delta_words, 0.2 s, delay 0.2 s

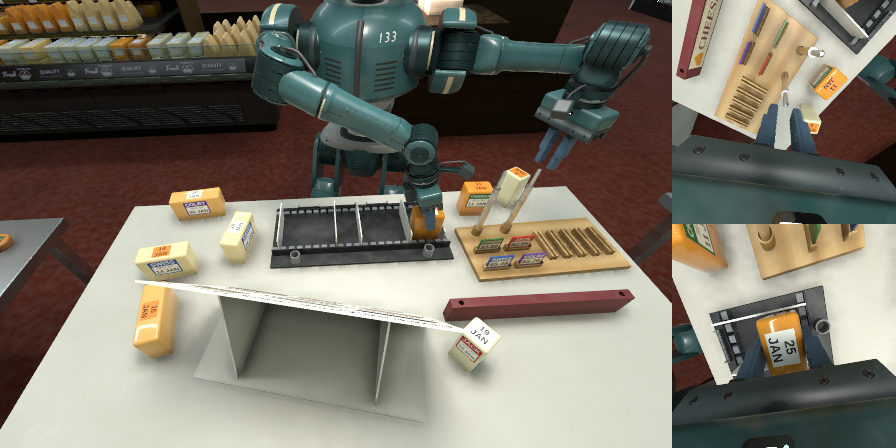R 211 518 507, 26 97 1, 4 -1 -100, 45. L 427 364 517, 0 100 0, -40 0 92, 18. Base. Camera 595, -1 73 69, 100 2 0

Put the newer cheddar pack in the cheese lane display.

R left 1 down 3 tipaway 0 open 12 L right 0 open 39 B500500500
